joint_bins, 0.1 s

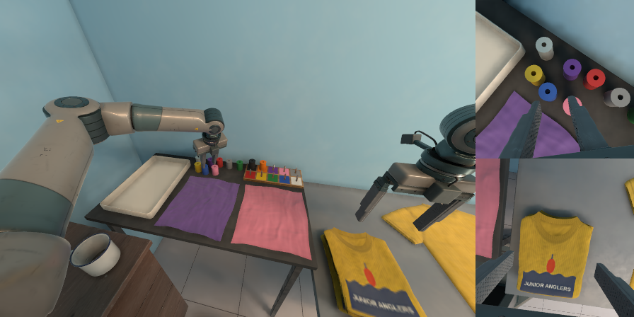R joints 104 64 -87 127 -75 98 -116, 457 -324 1009, 0 0 -100, 1 -100 0, 128. L joints 103 37 -107 99 -102 85 -73, 694 269 928, 27 26 -93, 70 -71 0, 43. Torso joints 640. Base. Head 11 36. Camera 141 17 1381, 80 16 -58, 20 -98 0

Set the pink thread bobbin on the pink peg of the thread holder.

128 128 128 128 128 128 128 255 127 124 128 125 129 130 133 85 128 128 128 128 128 128
